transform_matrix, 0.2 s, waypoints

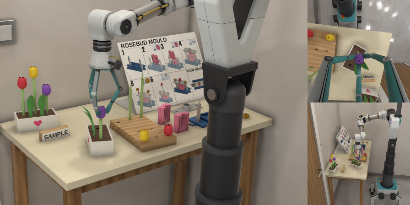R 423 125 153, -4 5 -100, 48 88 3, 25, tips 0 -18 198, 17 10 199, -15 9 199. Camera -847 1065 785, 69 -64 -36, -67 -74 4
matrix: -0.876 0.481 -0.041 0.423 0.478 0.877 0.051 0.125 0.060 0.025 -0.998 0.153; gripper: 0.025; thumb: 0.000 -0.018 0.198; index: 0.017 0.010 0.199; middle: -0.015 0.009 0.199

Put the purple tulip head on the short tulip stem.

matrix: -0.876 0.481 -0.039 0.422 0.479 0.876 0.052 0.123 0.059 0.026 -0.998 0.146; gripper: 0.009; thumb: 0.000 -0.008 0.195; index: -0.001 -0.001 0.192; middle: 0.001 0.002 0.193
